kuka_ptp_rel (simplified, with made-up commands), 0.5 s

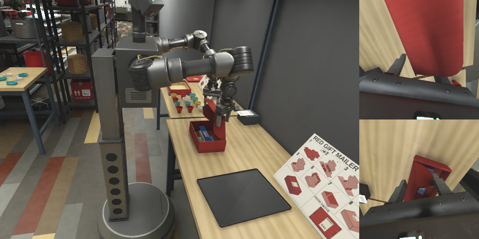R joints 104 10 -121 100 -56 6 57, 511 -79 199, 4 7 -100, -84 -53 -7, 66. L joints 100 20 -114 106 -63 1 57, 500 135 200, 4 -7 -100, -88 47 -7, 66. Torso joints 836. Base. Camera 77 -1100 787, 15 86 -48, 99 -14 6

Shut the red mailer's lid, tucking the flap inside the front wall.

R: PTP_REL {A1 -3.22, A2 -0.24, A3 -2.25, A4 12.53, A5 0.49, A6 -19.06, A7 9.55}
L: PTP_REL {A1 -3.96, A2 -0.37, A3 -2.47, A4 12.45, A5 -0.09, A6 -18.70, A7 10.30}
L: GRIP(65.8)
